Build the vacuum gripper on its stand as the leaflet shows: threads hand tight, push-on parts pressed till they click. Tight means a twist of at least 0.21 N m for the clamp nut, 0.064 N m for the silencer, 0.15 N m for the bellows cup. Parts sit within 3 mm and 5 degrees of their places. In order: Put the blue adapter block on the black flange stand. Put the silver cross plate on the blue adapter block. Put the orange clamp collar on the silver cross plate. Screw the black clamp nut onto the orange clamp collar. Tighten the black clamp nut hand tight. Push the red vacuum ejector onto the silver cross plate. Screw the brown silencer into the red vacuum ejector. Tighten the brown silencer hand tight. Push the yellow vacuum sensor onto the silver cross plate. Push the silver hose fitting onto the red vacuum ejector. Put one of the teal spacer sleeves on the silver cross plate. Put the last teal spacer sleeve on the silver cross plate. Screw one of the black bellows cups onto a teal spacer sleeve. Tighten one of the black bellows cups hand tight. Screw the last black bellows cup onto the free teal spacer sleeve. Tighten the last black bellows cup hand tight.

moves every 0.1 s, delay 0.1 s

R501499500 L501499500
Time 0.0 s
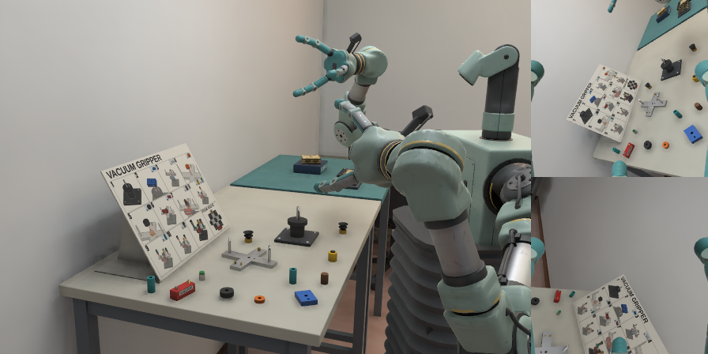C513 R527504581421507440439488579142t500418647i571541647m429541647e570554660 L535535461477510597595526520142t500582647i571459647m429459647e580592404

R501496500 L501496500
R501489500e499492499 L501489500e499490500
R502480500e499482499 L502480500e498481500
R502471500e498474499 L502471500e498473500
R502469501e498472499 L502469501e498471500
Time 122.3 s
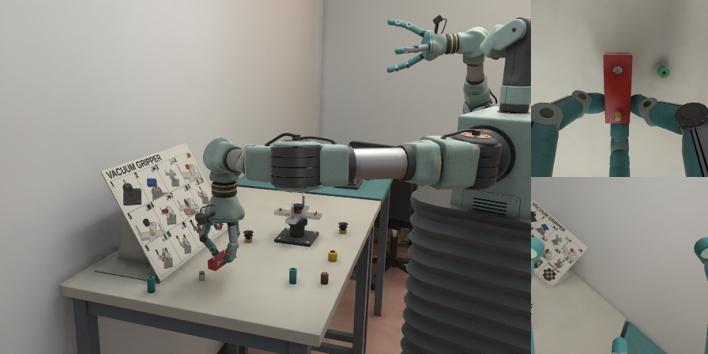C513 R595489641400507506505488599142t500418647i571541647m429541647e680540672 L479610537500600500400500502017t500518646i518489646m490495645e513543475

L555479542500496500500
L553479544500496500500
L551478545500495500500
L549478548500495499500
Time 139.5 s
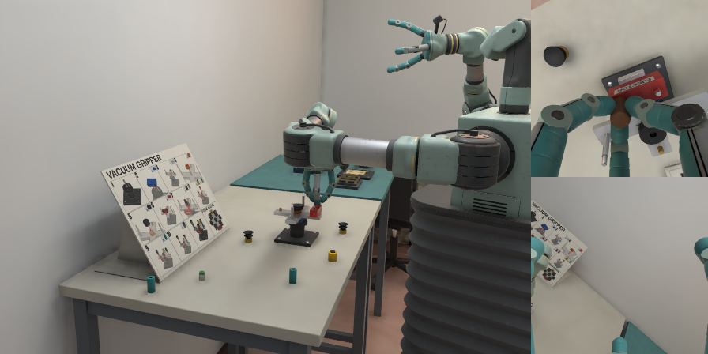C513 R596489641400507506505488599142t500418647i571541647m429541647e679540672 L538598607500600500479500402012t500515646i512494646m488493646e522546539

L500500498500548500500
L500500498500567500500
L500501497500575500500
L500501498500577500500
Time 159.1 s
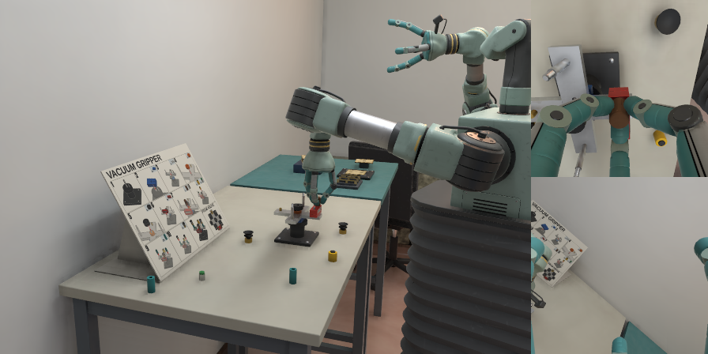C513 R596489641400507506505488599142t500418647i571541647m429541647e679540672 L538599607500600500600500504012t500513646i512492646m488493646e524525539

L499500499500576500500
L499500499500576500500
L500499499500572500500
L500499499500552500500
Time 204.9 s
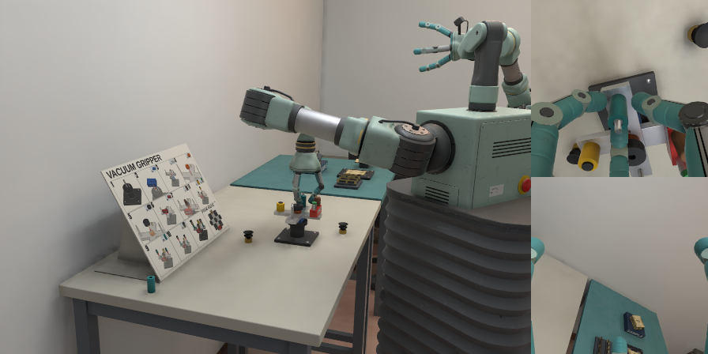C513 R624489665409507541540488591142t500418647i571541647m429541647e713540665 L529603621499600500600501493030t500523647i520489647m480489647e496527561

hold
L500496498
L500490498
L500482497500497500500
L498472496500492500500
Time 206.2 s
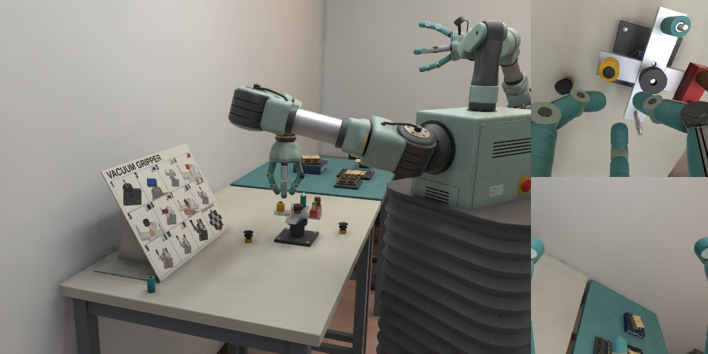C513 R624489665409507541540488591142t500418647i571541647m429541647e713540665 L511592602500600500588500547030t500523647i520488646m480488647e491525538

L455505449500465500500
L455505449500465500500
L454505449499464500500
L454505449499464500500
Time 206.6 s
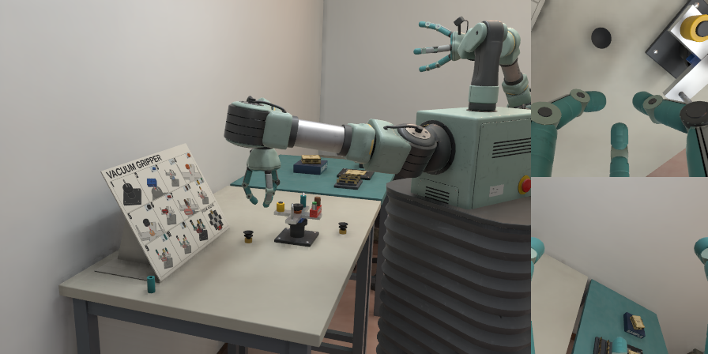C513 R624489665409507541540488591142t500418647i571541647m429541647e713540665 L496594586500600501563499578030t500523647i520488646m480488647e490531517

L455505449499464500500
L455505449500464501500
L455505449500464501500
L455505449500465501500
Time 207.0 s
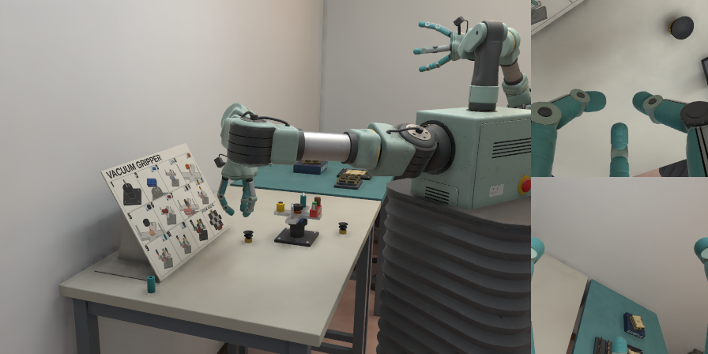C513 R623489665409507541540488591142t500418647i571541647m429541647e713540665 L480596569500600500526500597030t500523647i520488646m480488647e492538501

L455504449499465500500
L455504449499465500500
L455505449499464500500
L455505449499464501500
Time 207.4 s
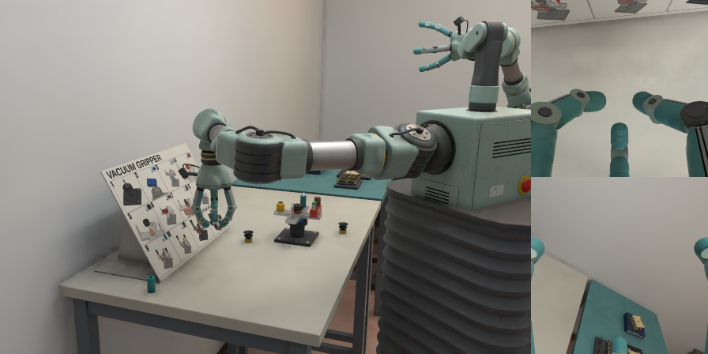C513 R623489665409507541540488591142t500418647i571541647m429541647e713540665 L463598551501600500481500598030t500523647i520488646m480488647e496545489

L455505449500464501500
L455505449500464501500
L456506449500465501500
L456508450499465500500
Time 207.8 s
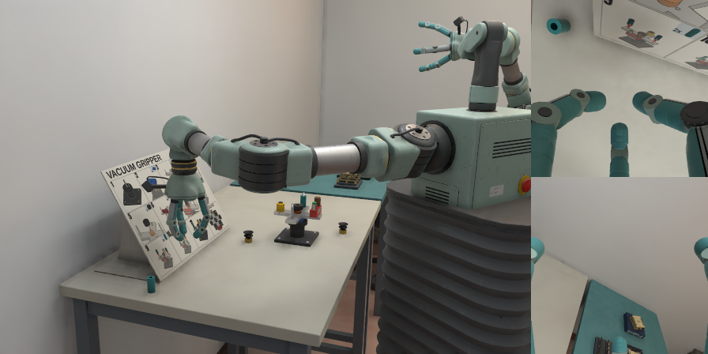C513 R623489665409507541540488591142t500418647i571541647m429541647e713540665 L449600536500600501447500585030t500523647i520488646m480488647e498547486

L459514453499466500500
L464522460499467501500
L474527470499473501500
L485528482499481501500
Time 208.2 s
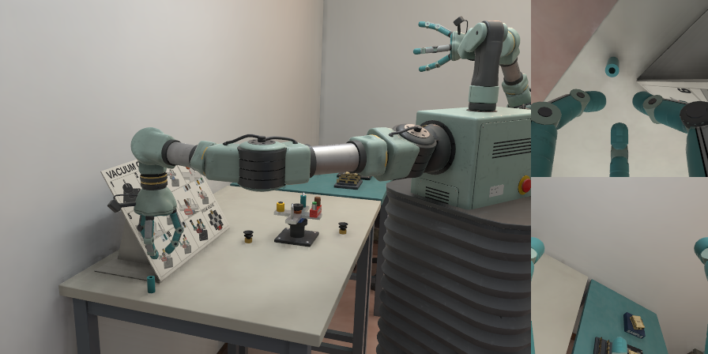C513 R623489665409507541540488591142t500418647i571541647m429541647e713540665 L435607520501600500417501555030t500523647i520488646m480488647e497546488

L494521491500489501500
L499512496
hold
hold
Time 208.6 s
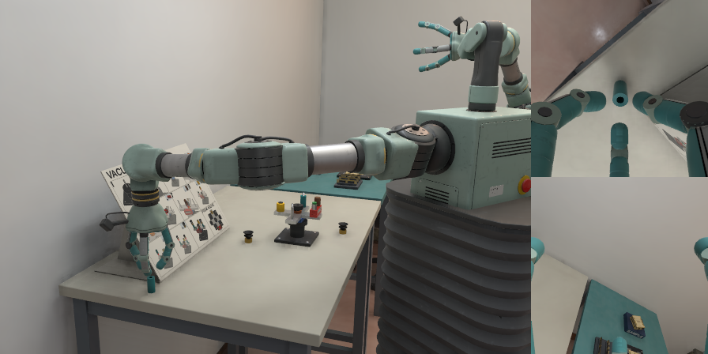C513 R623489665409507541540488591142t500418647i571541647m429541647e713540665 L433613518501600500412501547030t500523647i520488646m480488647e496547489

hold
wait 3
L503497501
hold
hold
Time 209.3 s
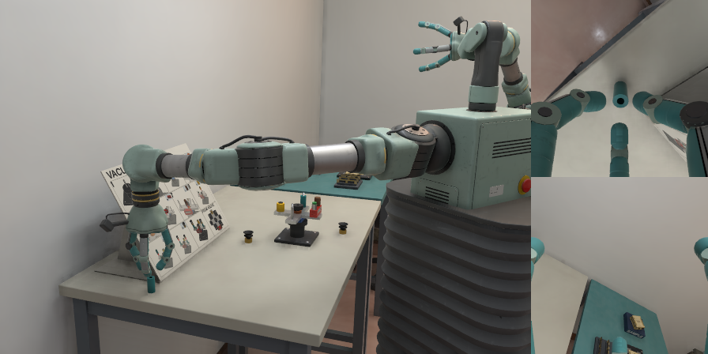C513 R623489665409507541540488591142t500418647i571541647m429541647e713540665 L433613518500600500412500547030t500523647i520488646m480488647e496547489

hold
L501505500t500502500i502499500m498499500
L501513501
L501519501i501499500
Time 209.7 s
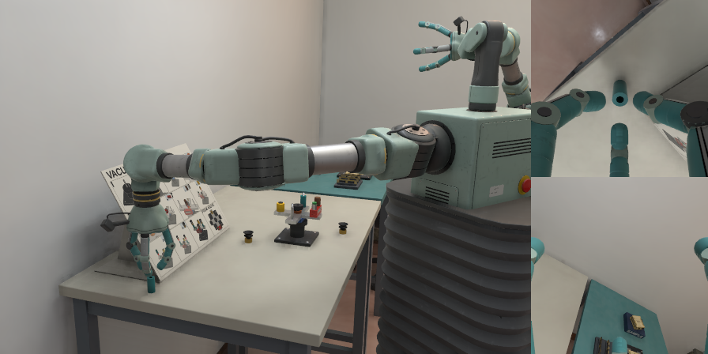C513 R623489665409507541540488591142t500418647i571541647m429541647e713540665 L433614519500600500412500547032t500524647i521488646m479488647e496547489

L501521500
L501517500
L502513499
hold
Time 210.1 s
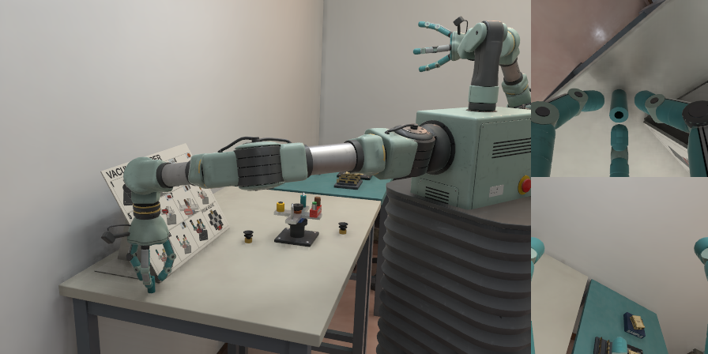C513 R623489665409507541540488591142t500418647i571541647m429541647e713540665 L433621519500600500412500547034t500525647i522487646m478487647e496548490

L502502499
hold
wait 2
Lt500495500i496502500m505503500
hold
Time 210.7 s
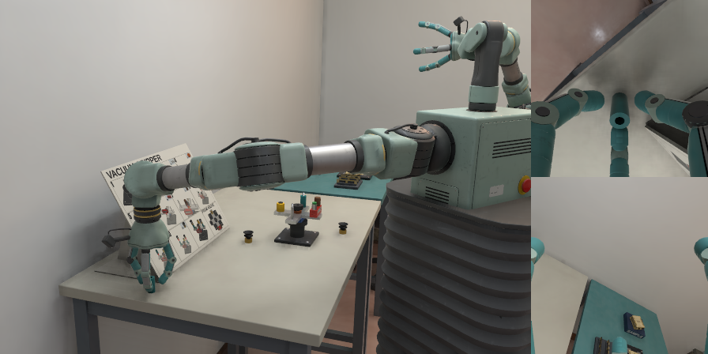C513 R623489665409507541540488591142t500418647i571541647m429541647e713540665 L433622519500600500412500547034t500525647i522487646m478487647e496548490

Lt500495500i496502500m505503500
Lt500495500i496503500m505503500
Lt500495500i496503500m505503500
Lt500495500i496503500m505503500
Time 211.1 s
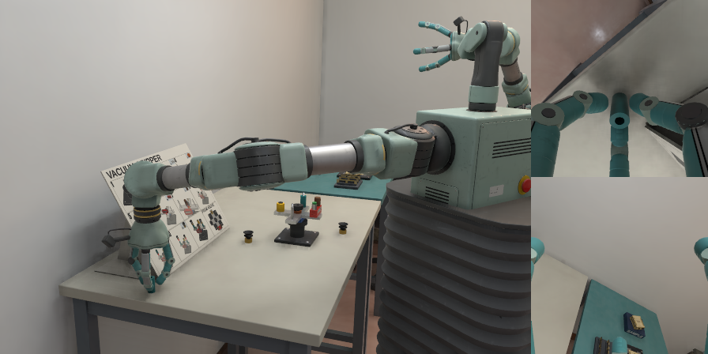C513 R623489665409507541540488591142t500418647i571541647m429541647e713540665 L433622519500600500412500547022t500519647i517490647m484491647e496548490

Lt500495500i496502500m506503499
Lt500495500i496502500m503502499
Lt500497498i496502498m505503497
Lt500494496i491505494m510506494
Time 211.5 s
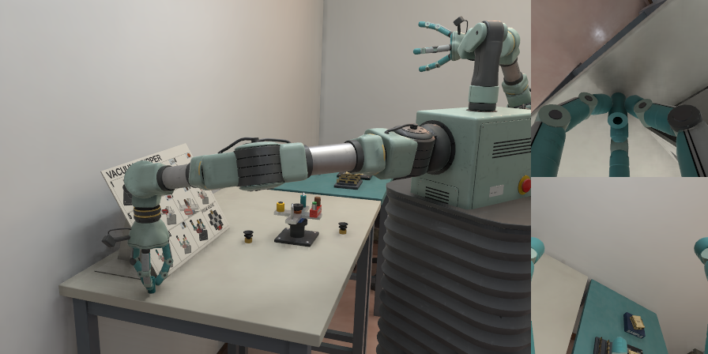C513 R623489665409507541540488591142t500418647i571541647m429541647e713540665 L433622519500600500412500547014t500514648i514492647m487493648e496548490

Lt500490494i486508491m515509491
hold
L501495500m514507492
L502489500
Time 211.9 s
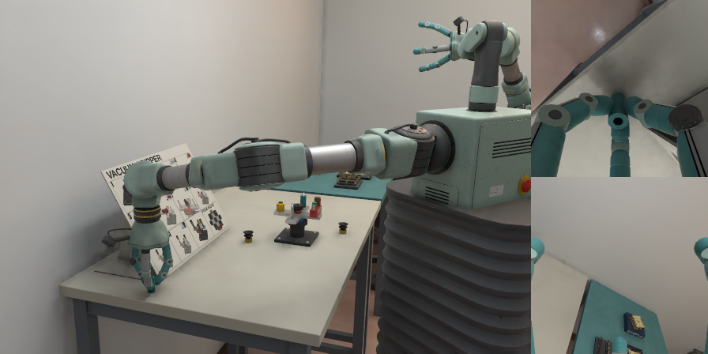C513 R623489665409507541540488591142t500418647i571541647m429541647e713540665 L433622519500600500412500547012t500513646i513492646m488494646e496548490

L506482503
L515476508500502501500
L529474515500506501500
L543474522500513500500
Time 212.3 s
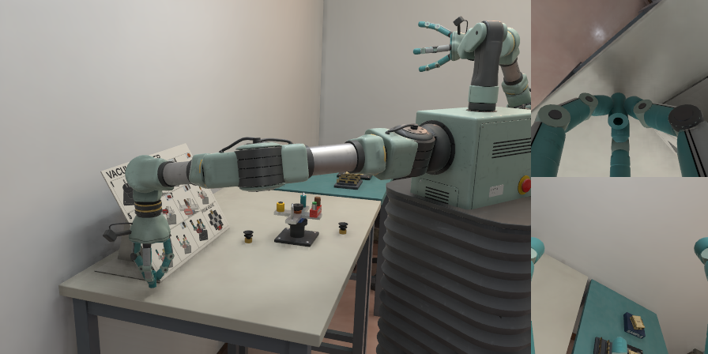C513 R623489665409507541540488591142t500418647i571541647m429541647e713540665 L434618520500600500412500547012t500513646i513492646m488494646e497548488

L554476528500519500500
L559477531500523500500i488508493m514505493e512507482
L561478532500525500500e509507486
L560479533500525499500e505504492
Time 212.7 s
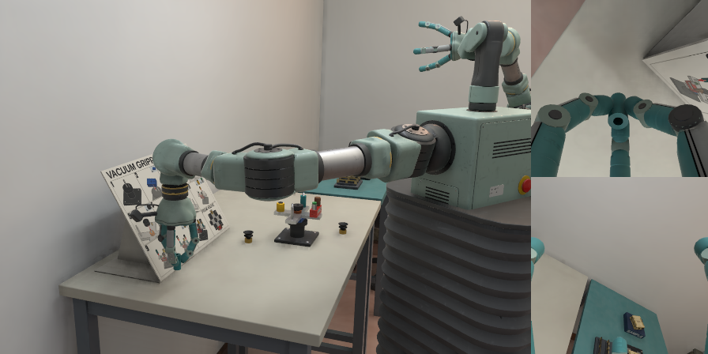C513 R623489665409507541540488591142t500418647i571541647m429541647e713540665 L450611528499600500422499562012t500513646i513492646m489494646e501550479

L560479535500525499500e501501499
L559479537500525499500
L557479539500525499500
L556479541500526499500
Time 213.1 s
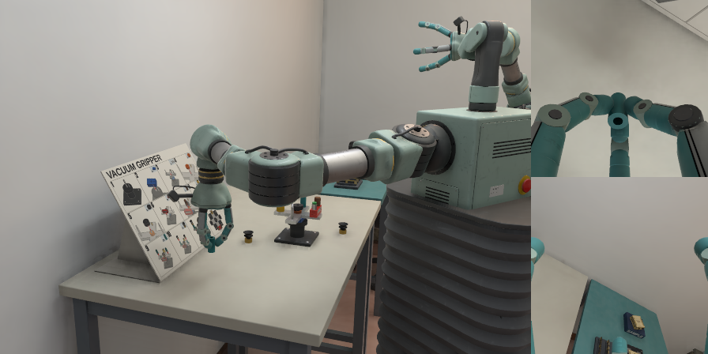C513 R623489665409507541540488591142t500418647i571541647m429541647e713540665 L469604539499600500443499582012t500513646i513493646m489494646e503551477

L554479544500526499500
L552479546500525499500
L549479548500525499500
L547479549500525499500
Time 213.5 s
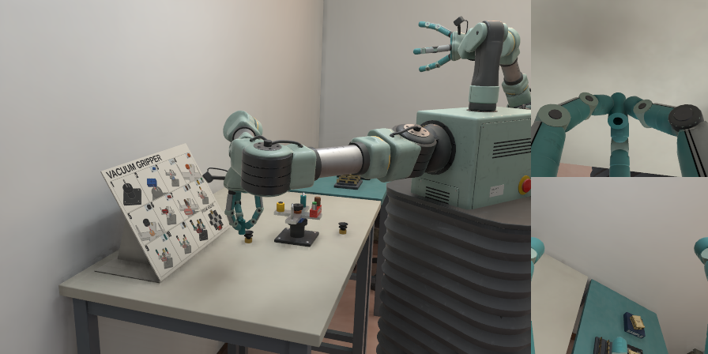C513 R623489665409507541540488591142t500418647i571541647m429541647e713540665 L487598553499600500469500595012t500513646i513493646m489494646e499547484

L545479551500525499500e480475554
L543479553500525499500e482471559
L542478554500525499500
L542479554501525499500
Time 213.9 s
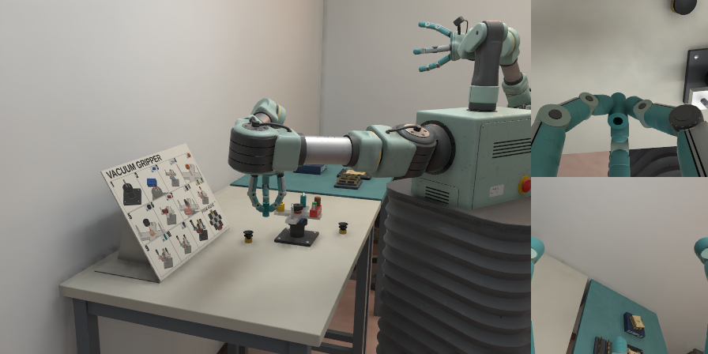C513 R623489665409507541540488591142t500418647i571541647m429541647e713540665 L503590572500600499500501600012t500513646i514493646m489494646e491537506

L539482550501523500500
L535489544501520500500
L526498533500515500500
L516508520500510499500
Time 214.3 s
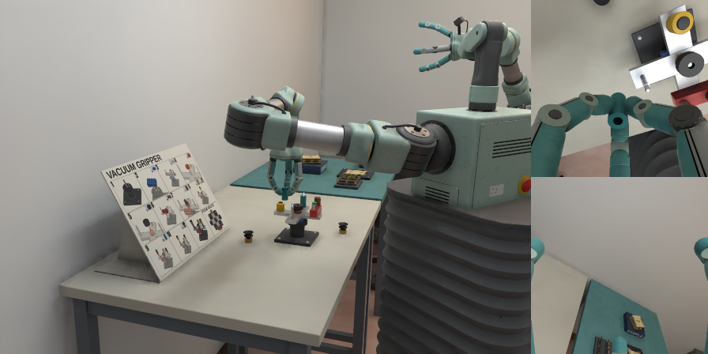C513 R624489665409507541540488591142t500418647i571541647m429541647e713540665 L514586587499600500523501597012t500513646i514493646m489494646e489531522

L508512508500506499500
hold
hold
L500500499501500500500
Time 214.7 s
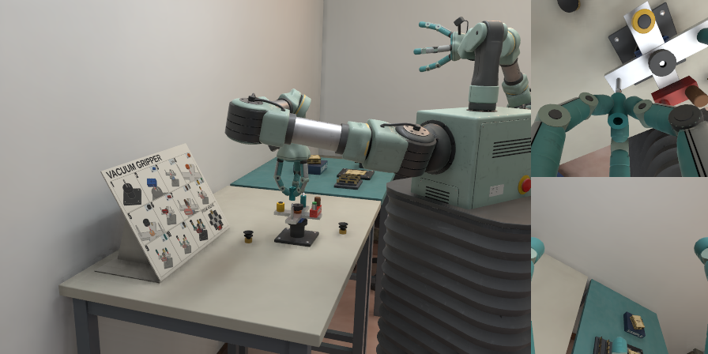C513 R624489665409507541540488591142t500418647i571541647m429541647e713540665 L519588592500600499532501595012t500513646i514493646m489494646e489531529

hold
hold
hold
hold
L500499498
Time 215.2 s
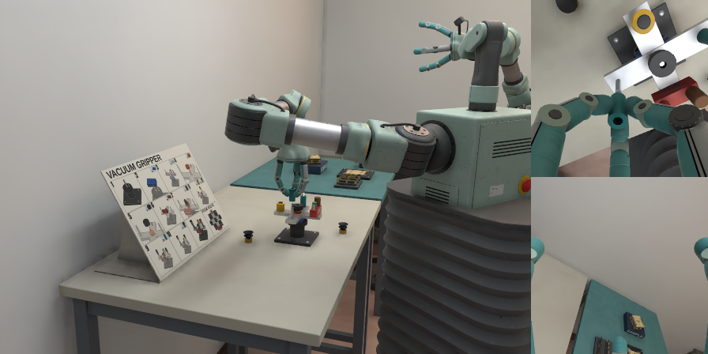C513 R624489665409507541540488591142t500418647i571541647m429541647e713540665 L519589592500600500533500595012t500513646i514493646m489494646e489531528

L499500498
Li487508493m514504493
hold
hold
L502501499
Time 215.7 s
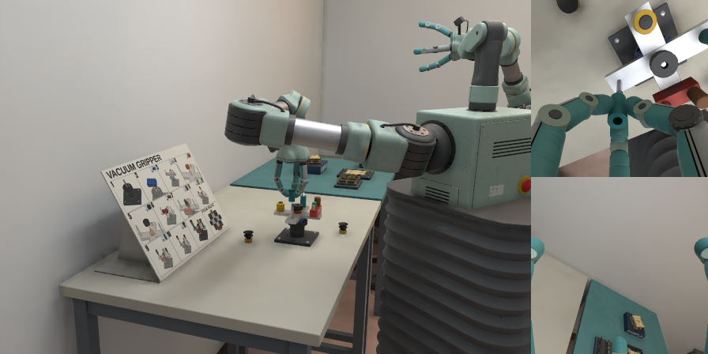C513 R624489665409507541540488591142t500418647i571541647m429541647e713540665 L518589592500600500533500595012t500513646i514493646m489493646e489531528

L503503499
L503505499
L502506499
L501507499
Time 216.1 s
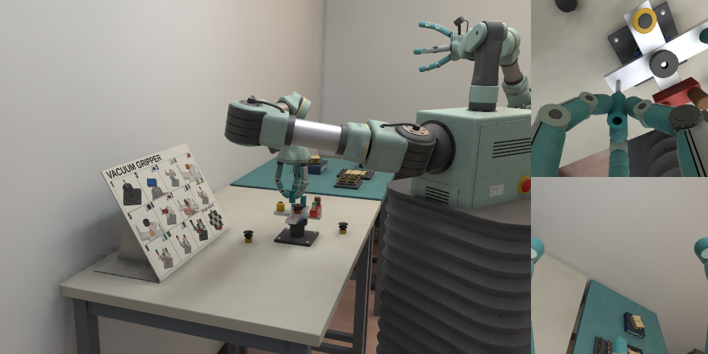C513 R624489665409507541540488591142t500418647i571541647m429541647e713540665 L519590592500600500532500595012t500513646i514493646m489493646e489532528

L500507499
L500507499i486507492m513506493
L500506499
L501504499
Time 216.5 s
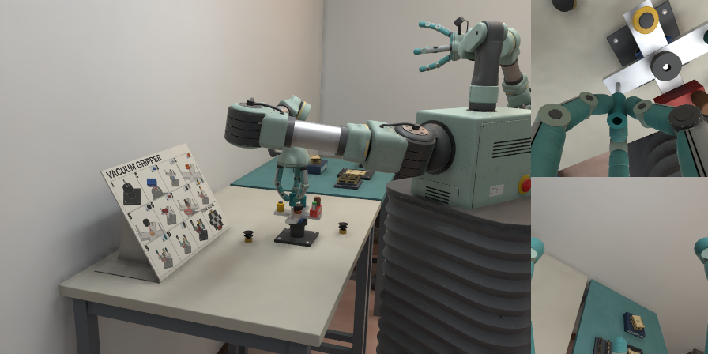C513 R624489665409507541540488591142t500418647i571541647m429541647e713540665 L519593592500600500533500595012t500513646i514493646m489493646e489533528

hold
hold
hold
L500504499
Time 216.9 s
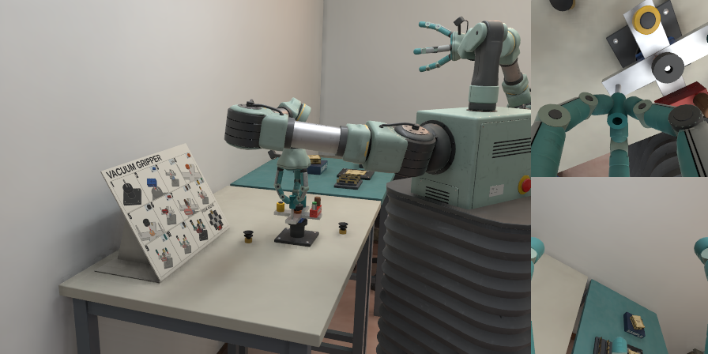C513 R624489665409507541540488591142t500418647i571541647m429541647e713540665 L519594592500600500532500595012t500513646i514493646m489493646e489534528

L500509499
L500513499
L500514499
L501514499
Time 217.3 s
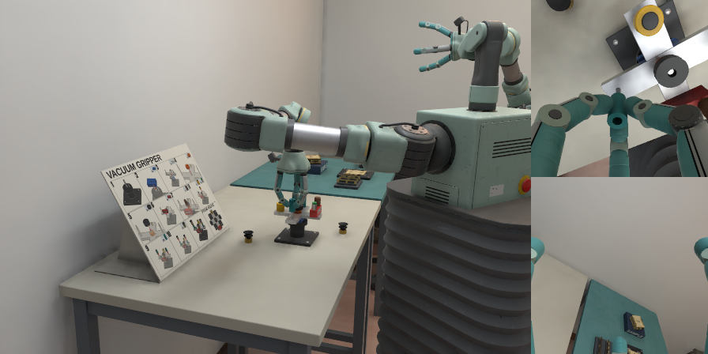C513 R624489665409507541540488591142t500418647i571541647m429541647e713540665 L519598592500600500533500595012t500513646i514493646m489493646e488536529

L501513499
L500510499
L500507499
hold
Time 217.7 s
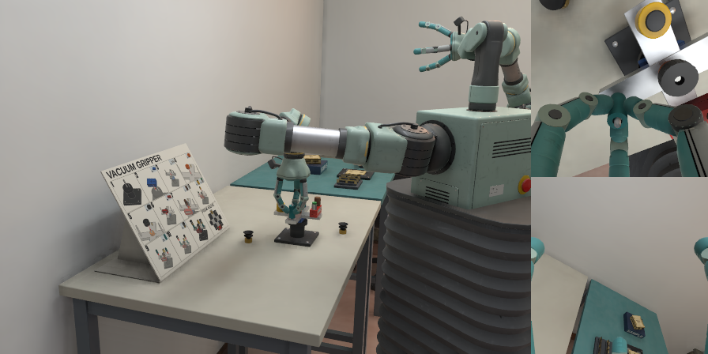C513 R624489665409507541540488591142t500418647i571541647m429541647e713540665 L519602592500600500532500595012t500513646i514493646m489493646e488537529

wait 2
Lt501493496i489505494m510504495
Lt500497499i496502499m503502499
Lt500501500i501500500m499500500
Lt500502500i502499500m498499500
Lt500503500i503499500m498498500
Lt500504500i503498500m497498500
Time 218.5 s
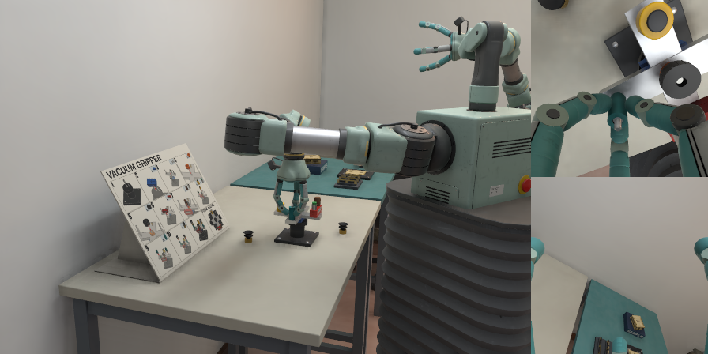C513 R624489665409507541540488591142t500418647i571541647m429541647e713540665 L519602592500600500532500595017t500516646i516491646m487492647e488538529

Lt500507500i505497500m493496500
Li503498500m494497500
hold
hold
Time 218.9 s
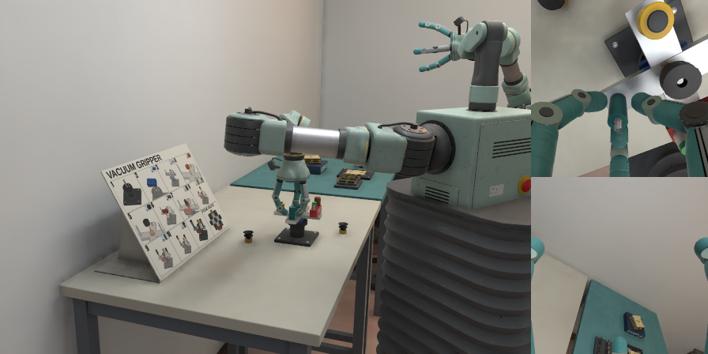C513 R624489665409507541540488591142t500418647i571541647m429541647e713540665 L519602592500600500532500595028t500522646i520489646m481489647e488538529

L501498499
L501493499
L501486499
L502474501
L506464503
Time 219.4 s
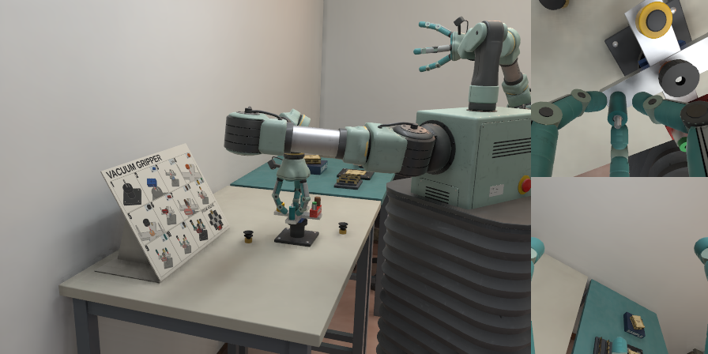C513 R624489665409507541540488591142t500418647i571541647m429541647e713540665 L519601592500600500532500595029t500523646i520489646m480489647e488537529

L515461509
L527465516e505477530
L539475525
L548486532
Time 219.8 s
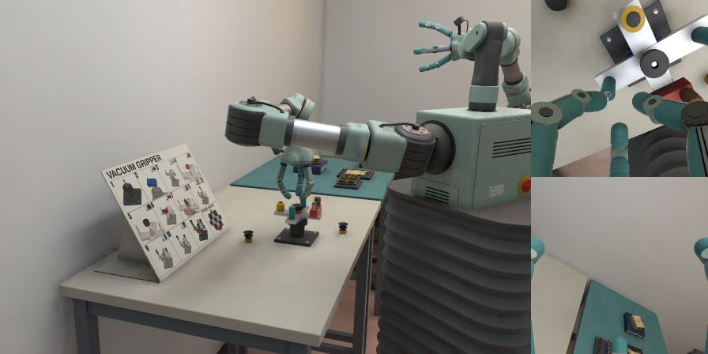C513 R624489665409507541540488591142t500418647i571541647m429541647e713540665 L523590595500600500532500595029t500523646i520489646m480489647e489532533

L554496536500499500500
L556504537
L556513535
L553522533
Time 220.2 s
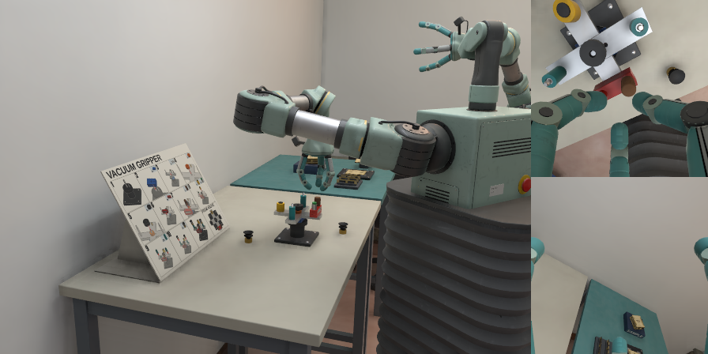C513 R624489666409507541540488591142t500418647i571541647m429541647e713540665 L541587608500600500532500595029t500523646i520489646m480489647e495528558

L546532528
L537539523
L526547516
L518551511
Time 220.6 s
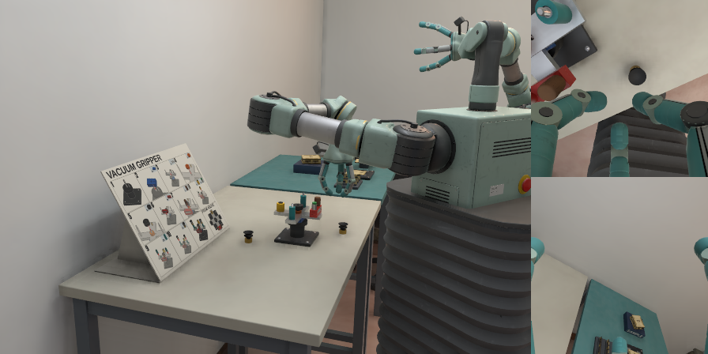C513 R624489665409507541540488591142t500418647i571541647m429541647e713540665 L555596616500600500532501595029t500523646i520489646m480489647e501533572

L510546505500499500500
L505536501
L501521499
L500510498
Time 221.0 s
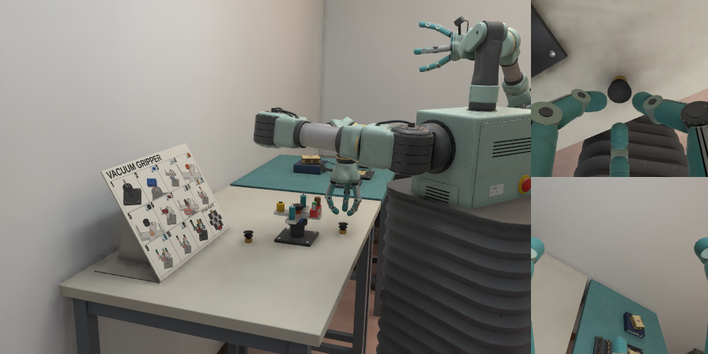C513 R624489665409507541540488591142t500418647i571541647m429541647e713540665 L560613619500600499531501595029t500523646i520489646m480489647e504545579

hold
hold
hold
L499507499t500505500i504497500m496498500
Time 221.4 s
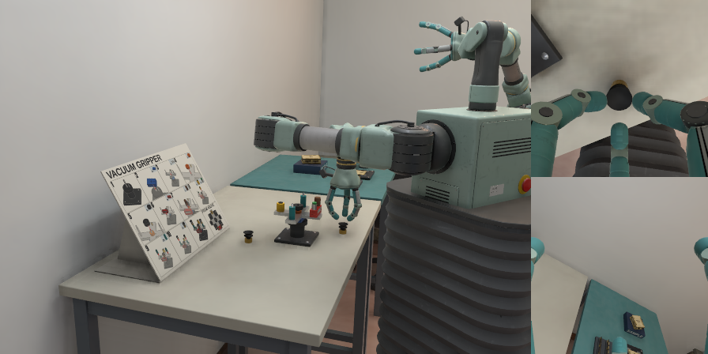C513 R624489665409507541540488591142t500418647i571541647m429541647e713540665 L560615619500600499531501595029t500523646i520489646m480489647e504545579

L499516499t500507500i506496500m494496500
L499525498501500500500
L500528498
L500524498
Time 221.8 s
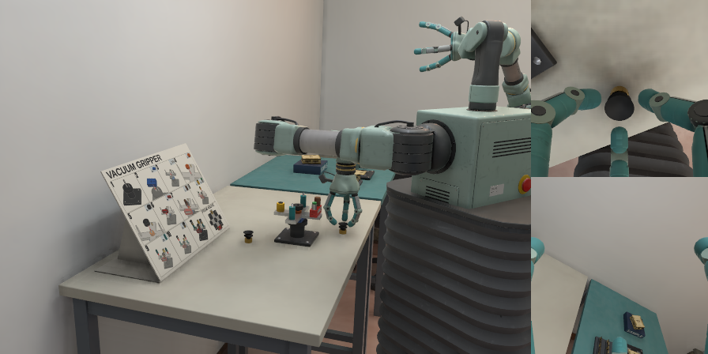C513 R624489665409507541540488591142t500418647i571541647m429541647e713540665 L560621619500600500531500595043t500529646i525486646m475485647e504550579

L500517499
L500509499
hold
hold
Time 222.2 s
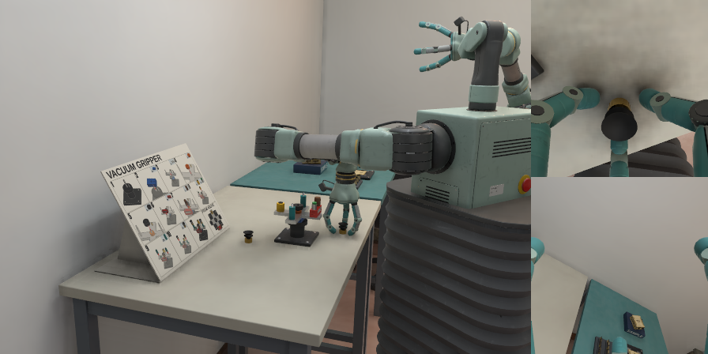C513 R624489665409507541540488591142t500418647i571541647m429541647e713540665 L560626619500600500531500595043t500529646i526485646m474485647e504553579

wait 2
Lt500496500i496502500m504503500
hold
Lt500496500i496502500
Lt500496500i496502500m504503500
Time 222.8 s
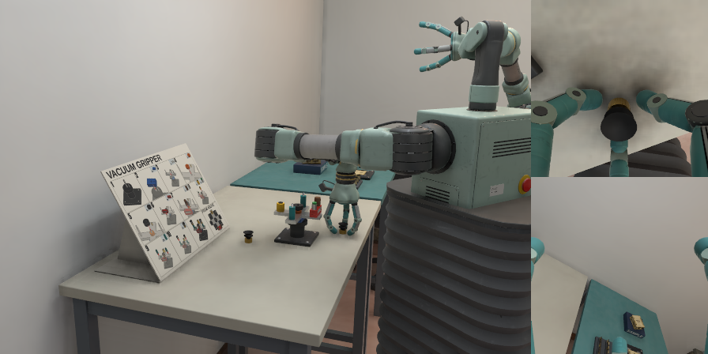C513 R624489665409507541540488591142t500418647i571541647m429541647e713540665 L560626619500600500531500595036t500526646i523487646m477487646e504553579

Lt500496500i496502500m504503500
Lt500496500i496502500
Lt500496500i496502500m504502500
Lt500496500i496502500m504502500
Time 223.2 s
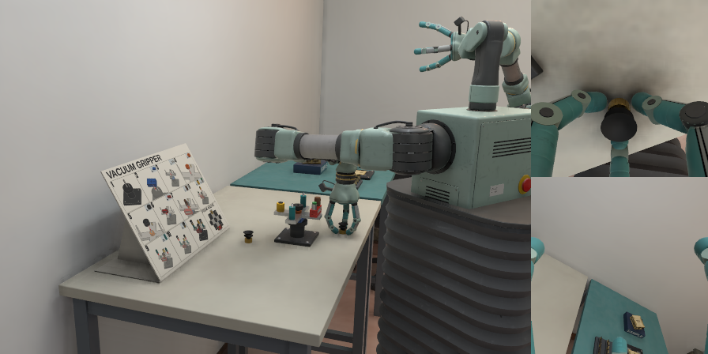C513 R624489665409507541540488591142t500418647i571541647m429541647e713540665 L560626619500600500531500595027t500521646i519489646m481489646e504553579

Lt500496500i496503500m504502500
Lt500496500i496503500m504502500
Lt500496500i496503500m504502500
Lt500499500i499501499m501501499
L500500498500501499500t500497498i495503497m505503497
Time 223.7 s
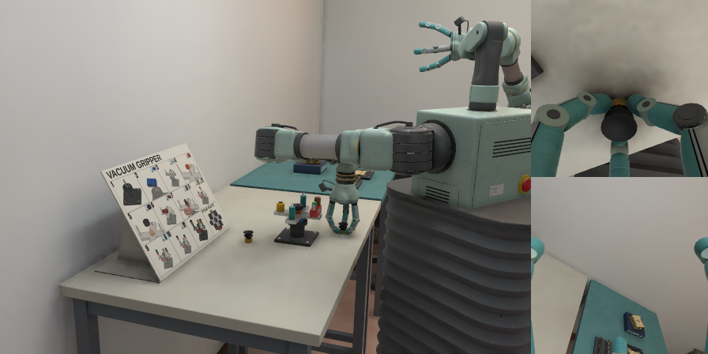C513 R624489665409507541540488591142t500418647i571541647m429541647e713540665 L560626619500600500531500595018t500517647i515491647m485491647e504553579

Lt500493496i490506494m509505494
L500497498500498499500t500492496i489506494m511506494
L500492499500494500500m510506495
L499485499500486500500t500493497i490505495
